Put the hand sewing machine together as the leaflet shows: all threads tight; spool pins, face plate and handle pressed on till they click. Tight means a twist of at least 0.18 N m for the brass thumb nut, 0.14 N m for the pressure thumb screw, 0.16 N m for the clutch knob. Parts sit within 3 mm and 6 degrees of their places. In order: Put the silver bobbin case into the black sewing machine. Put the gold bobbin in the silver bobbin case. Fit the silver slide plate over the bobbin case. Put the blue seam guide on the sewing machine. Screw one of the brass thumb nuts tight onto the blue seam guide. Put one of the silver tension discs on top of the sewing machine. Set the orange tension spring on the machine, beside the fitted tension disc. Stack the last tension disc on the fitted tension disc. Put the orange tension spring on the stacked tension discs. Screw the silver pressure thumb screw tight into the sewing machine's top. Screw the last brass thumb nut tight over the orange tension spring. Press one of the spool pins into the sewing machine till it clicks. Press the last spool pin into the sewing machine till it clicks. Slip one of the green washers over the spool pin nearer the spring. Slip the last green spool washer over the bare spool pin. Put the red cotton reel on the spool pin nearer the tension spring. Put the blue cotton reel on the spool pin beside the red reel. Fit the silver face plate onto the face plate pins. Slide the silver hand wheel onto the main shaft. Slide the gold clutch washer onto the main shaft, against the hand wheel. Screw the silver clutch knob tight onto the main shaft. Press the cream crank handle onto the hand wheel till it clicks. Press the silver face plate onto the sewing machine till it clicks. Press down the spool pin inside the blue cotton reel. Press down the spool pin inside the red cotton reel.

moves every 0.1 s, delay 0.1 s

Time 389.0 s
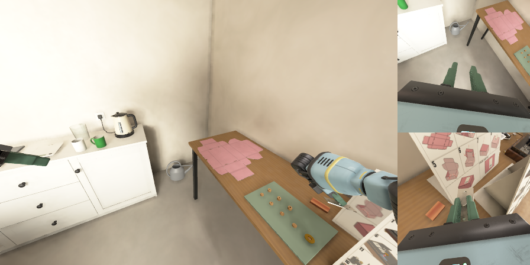C526 R655622339567565463482465408015e618558286 L401555319518573566596500474030e355551225

R541456486491493510500
R541457481492493509500
R540459476493493508500
R539462471493494508500
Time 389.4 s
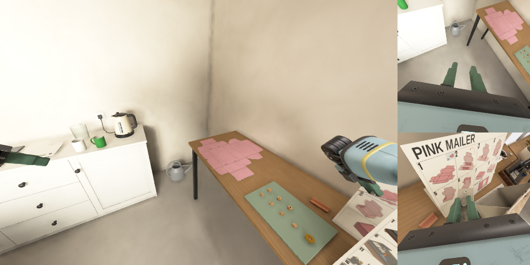C526 R670605333561569461496453412015e624551280 L401555319518573566596500474030e355551225

R537465466493494508500
R535468461493494508500
R532472455493493508500
R530476450493493508500
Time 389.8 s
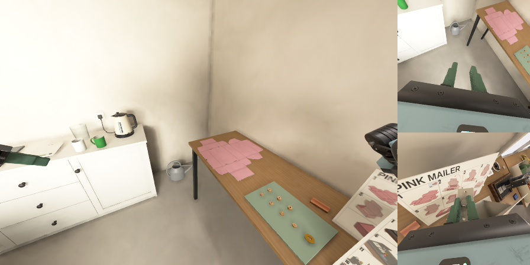C526 R687589318556572460511445417015e634544266 L401555319518573566596500474030e355551225

R526481447492493508500
R523485444491492509500
R520489442491491510500
R515493449492491509500
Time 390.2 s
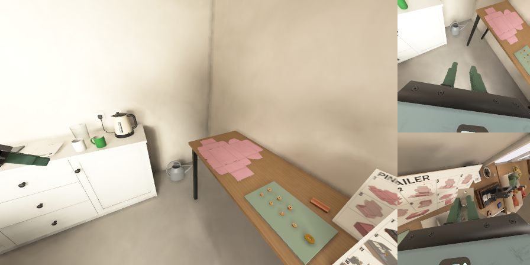C526 R700579291551575457531438428015e645545240 L401555319518573566596500474030e355551225

R508496470494494505500
R503498488496498502500
R501499495498499502500
R501500495499499502500
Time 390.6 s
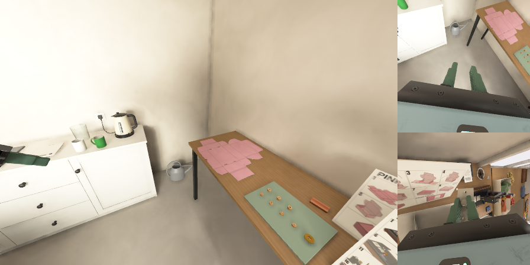C526 R703578279548576455541436435015e647548234 L401555319518573566596500474030e355551225

R501500493499499501500
R501499492499498501500
R501499493498498501500
R501499494498499501500
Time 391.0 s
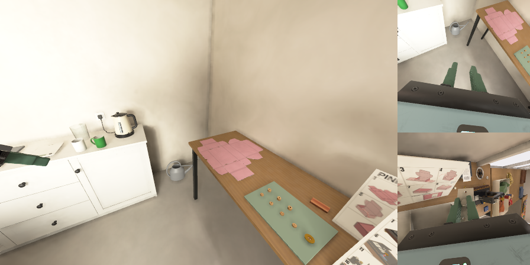C526 R704578276547576456544436437015e647549231 L401555319518573566596500474030e354551225

R501500494499499502500
R501500493499499502500
R501500494498498502500
R501501495
